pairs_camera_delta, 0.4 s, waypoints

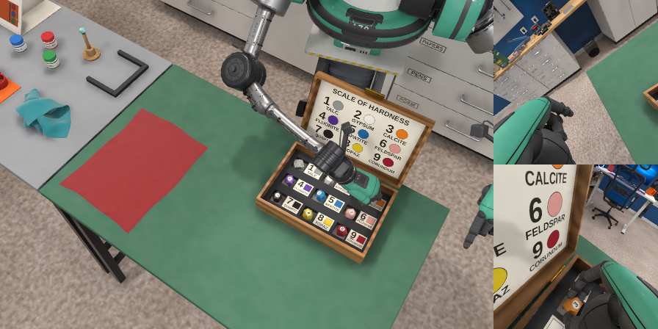R 308 74 1242, 7 37 93, 93 31 -20, 19, tips 15 30 124, 23 62 125, 6 65 125, -10 43 56, -22 42 51. L 485 123 976, -1 55 84, 50 -72 48, 70, tips 15 11 123, 15 -104 124, 6 -44 75, -10 -40 67, -21 -39 60. Base. Camera 1122, 0 -54 -84

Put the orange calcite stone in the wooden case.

R: position x=+0 y=-3 z=-4 rotation rx=+0.1 ry=+0.0 rz=+0.0 grip=+6 thumb thumb_x=+0 thumb_y=-3 thumb_z=+0 index index_x=+0 index_y=+3 index_z=+0 middle middle_x=+0 middle_y=+4 middle_z=+0 ring ring_x=-1 ring_y=+0 ring_z=+0 little little_x=+1 little_y=-1 little_z=+0 | L: position x=-53 y=+16 z=-63 rotation rx=+0.1 ry=+7.6 rz=+11.7 grip=-27 thumb thumb_x=+0 thumb_y=-19 thumb_z=+1 index index_x=+0 index_y=+19 index_z=+1 middle middle_x=+0 middle_y=+1 middle_z=+0 ring ring_x=+0 ring_y=+0 ring_z=+0 little little_x=+0 little_y=+0 little_z=-1 | base forward=+0 left=+0 turn_left=+0.0
